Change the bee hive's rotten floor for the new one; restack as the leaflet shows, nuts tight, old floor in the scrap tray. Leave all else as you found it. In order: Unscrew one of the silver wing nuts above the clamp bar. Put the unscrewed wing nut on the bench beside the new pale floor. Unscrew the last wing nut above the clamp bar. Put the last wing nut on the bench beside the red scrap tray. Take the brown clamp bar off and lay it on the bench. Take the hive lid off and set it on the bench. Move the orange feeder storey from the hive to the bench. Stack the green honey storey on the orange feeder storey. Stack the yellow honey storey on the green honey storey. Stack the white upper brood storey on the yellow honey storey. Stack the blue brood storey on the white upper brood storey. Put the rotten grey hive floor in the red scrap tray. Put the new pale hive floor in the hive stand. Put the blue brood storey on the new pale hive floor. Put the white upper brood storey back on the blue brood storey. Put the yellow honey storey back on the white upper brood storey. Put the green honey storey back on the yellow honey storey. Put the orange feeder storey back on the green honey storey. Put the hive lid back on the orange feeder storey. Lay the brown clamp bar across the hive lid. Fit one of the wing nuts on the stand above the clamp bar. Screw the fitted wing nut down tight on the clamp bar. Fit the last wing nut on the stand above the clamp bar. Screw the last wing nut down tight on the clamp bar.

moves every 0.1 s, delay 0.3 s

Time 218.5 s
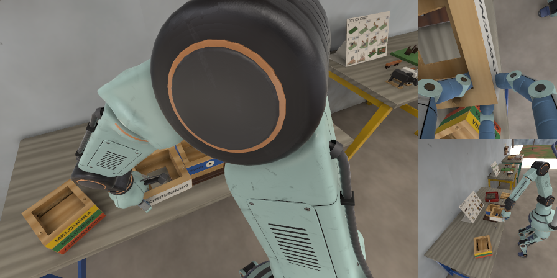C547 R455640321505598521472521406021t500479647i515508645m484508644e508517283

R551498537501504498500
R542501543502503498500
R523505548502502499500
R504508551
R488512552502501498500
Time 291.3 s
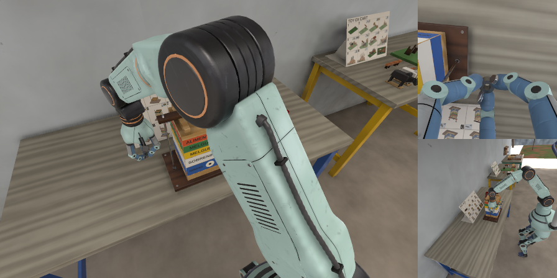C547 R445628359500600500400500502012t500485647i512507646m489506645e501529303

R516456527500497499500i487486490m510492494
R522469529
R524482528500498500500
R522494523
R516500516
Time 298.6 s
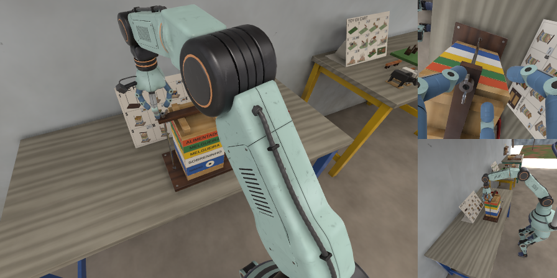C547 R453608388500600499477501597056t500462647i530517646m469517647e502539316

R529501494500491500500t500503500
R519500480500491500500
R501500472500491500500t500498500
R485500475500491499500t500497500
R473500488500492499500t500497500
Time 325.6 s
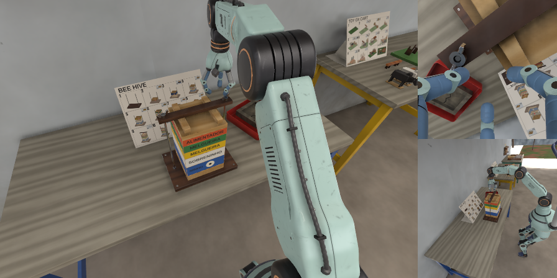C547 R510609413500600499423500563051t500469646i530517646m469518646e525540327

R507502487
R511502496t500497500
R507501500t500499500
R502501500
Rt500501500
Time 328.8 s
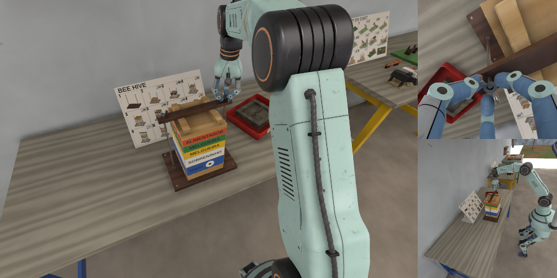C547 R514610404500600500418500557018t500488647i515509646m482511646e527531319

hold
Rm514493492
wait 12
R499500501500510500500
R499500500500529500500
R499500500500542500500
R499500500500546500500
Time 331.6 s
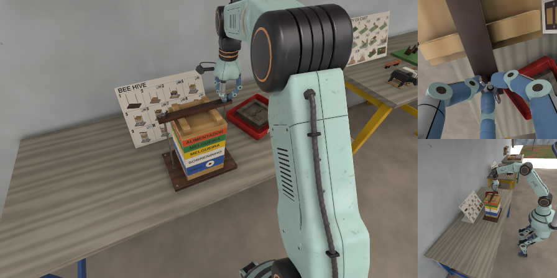C547 R514610403501600500546500589010t500490646i515505646m488507643e527531319

R500500501500526500500t501516490i476495487
R500500502501526500500t501516491i475496487
R501500502501523500500t501516491m507494496
R501500502500516500500t501516491
R501500503500511500500t502515491i473498486m505495497
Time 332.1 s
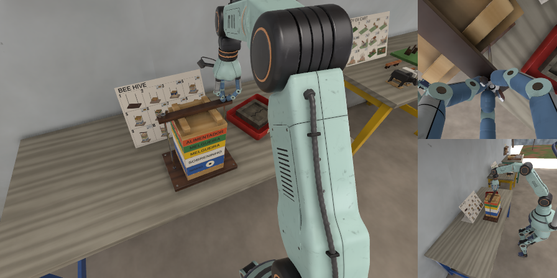C547 R513611403501600500581499558009t500491646i517503646m491506642e527531319

R501500501500499500500t502515491i472498486
Rt502515491i472499486
R501501501t502514491
Rt502514491i472498485
Rt503514492i471499485
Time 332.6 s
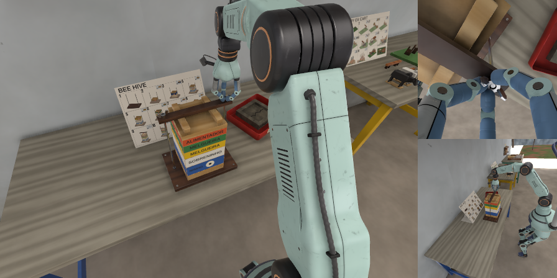C547 R513611402501600500587499549008t500492645i517504646m491505642e527530318

R500500501500500500500t503514492
Rt503514492
Rt503513492
Rt503513493i470498485m505494497
Rt502512493i472497485
Rt501506497i487496495m503497499
R502500501t500499500i500500501m500501500
R502500501500502500500t500498500i502501500m498501500
Rt500496499i503503499m496503500
Rt500484499i508509499m486508502
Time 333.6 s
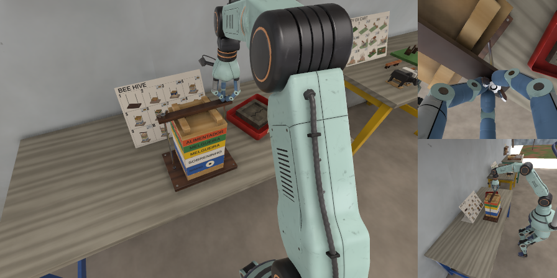C547 R513610402501600500587499550008t500492646i518504646m491506642e527530318

Rt500469499i520517499m475514504
Rt500458499i530524499m466519504
Rt500463499i521516500
Rt500483500i510508500m486508500
Rt500497502m495502500
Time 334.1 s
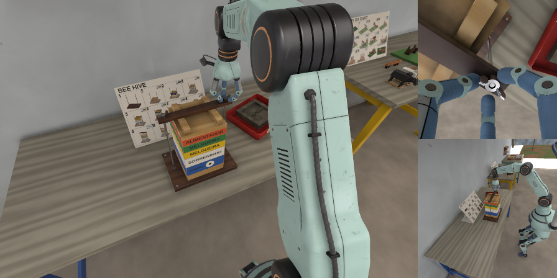C547 R513610402501600500588499548047t500470646i531515646m475515645e527530318

hold
Rt500503501
hold
hold
hold
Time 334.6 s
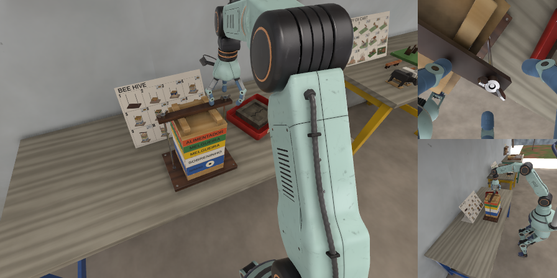C547 R513611402501600500588499548090t500447647i546526646m455526647e527530318

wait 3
R500493500
R500482500
R501472498
R501466496
R502463491
R503463485
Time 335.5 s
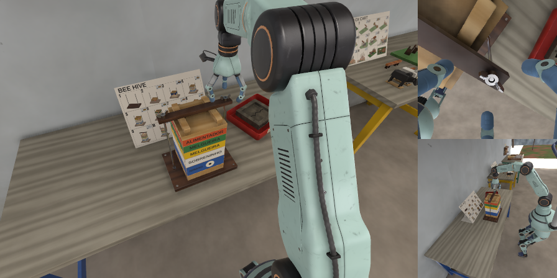C547 R513604402501600500588499548089t500448647i546526646m455526647e527529317

R504468477
R505478469
R505488469
R504497476
R503502487
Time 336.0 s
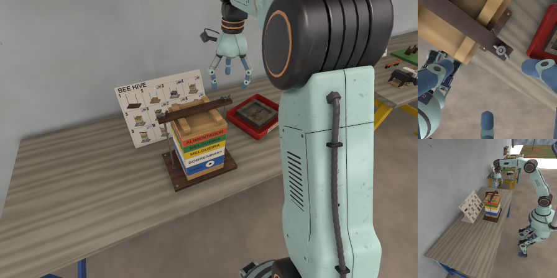C547 R515586392501600500588499548089t500448647i546526646m455526647e529521306

hold
hold
R500500500
hold
hold
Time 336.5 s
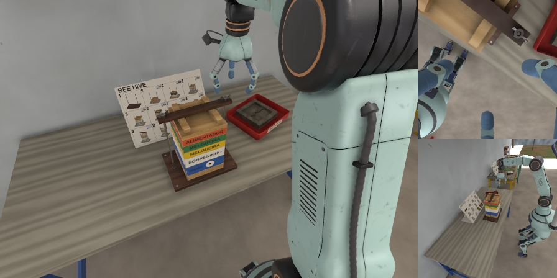C547 R516586385501600500588499548089t500448647i546526646m455526647e530518299

hold
hold
hold
hold
hold
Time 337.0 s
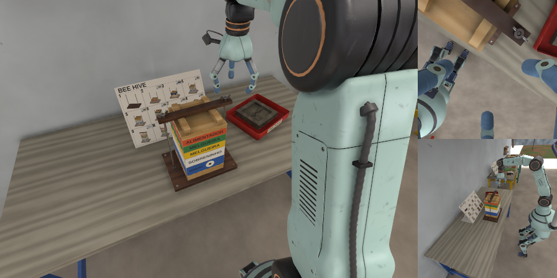C547 R516586385501600500588499548089t500448647i546526646m455526647e530518299

hold
hold
hold
hold
hold
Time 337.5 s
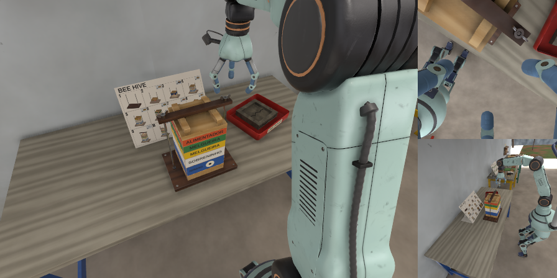C547 R516586385501600500588499548089t500448647i546526646m455526647e530518300

done
